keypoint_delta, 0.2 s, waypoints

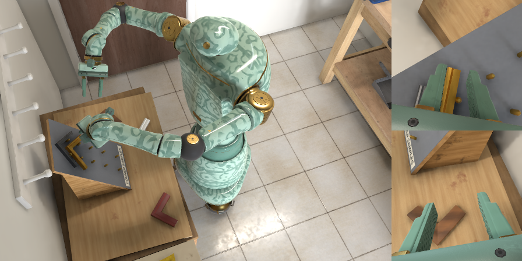R -395 1297 924, -9 71 -70, -93 -30 -19, 52. L -382 1255 708, -50 81 32, 60 58 -55, 27. Base. Camera 1502, 2 86 50, 100 -2 0

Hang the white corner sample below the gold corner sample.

R514510482526502514530508495 L546494486520517491472474512 B500500500
